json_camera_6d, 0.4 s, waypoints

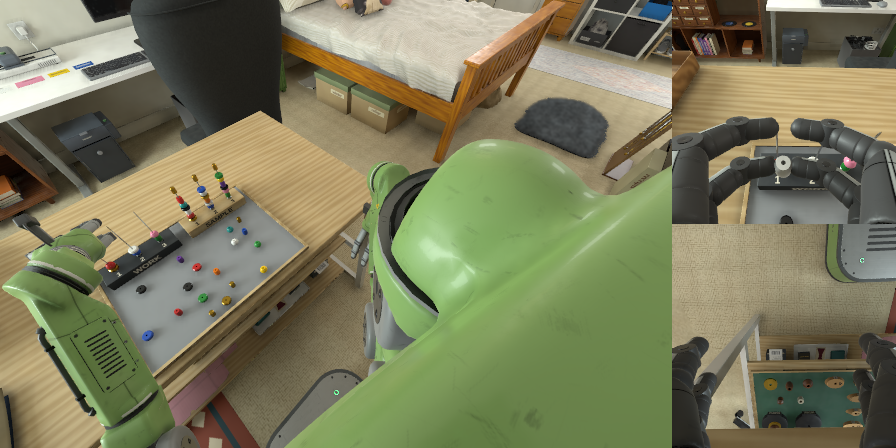R 115 55 797, 0 60 80, -68 59 -44, 126, tips 18 -74 147, 18 74 147, -18 74 147, -18 -74 147. L -541 35 564, -62 -19 76, 70 -58 43, 8, tips 18 12 130, 18 -12 130, -18 -13 131, -18 13 131. Base. Camera 669, 0 -59 -81
{"right": {"position": [0.115, 0.055, 0.797], "rotation": [0.732, 0.548, -0.405, -0.682, 0.588, -0.436], "gripper": 0.126, "thumb": [0.018, -0.074, 0.147], "index": [0.018, 0.074, 0.147], "middle": [-0.018, 0.074, 0.147], "ring": [-0.018, -0.074, 0.147]}, "left": {"position": [-0.541, 0.035, 0.564], "rotation": [-0.359, -0.796, -0.488, 0.695, -0.577, 0.428], "gripper": 0.008, "thumb": [0.018, 0.012, 0.130], "index": [0.018, -0.012, 0.130], "middle": [-0.018, -0.013, 0.131], "ring": [-0.018, 0.013, 0.131]}, "base": [0.000, 0.000, 0.000]}

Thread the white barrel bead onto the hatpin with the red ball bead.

{"right": {"position": [0.115, 0.055, 0.797], "rotation": [0.732, 0.548, -0.406, -0.682, 0.588, -0.436], "gripper": 0.126, "thumb": [0.018, -0.074, 0.147], "index": [0.018, 0.074, 0.147], "middle": [-0.018, 0.074, 0.147], "ring": [-0.018, -0.074, 0.147]}, "left": {"position": [-0.560, 0.028, 0.564], "rotation": [-0.367, -0.791, -0.490, 0.683, -0.587, 0.435], "gripper": 0.008, "thumb": [0.018, 0.012, 0.130], "index": [0.018, -0.012, 0.131], "middle": [-0.018, -0.007, 0.128], "ring": [-0.018, 0.007, 0.128]}, "base": [0.000, 0.000, 0.000]}
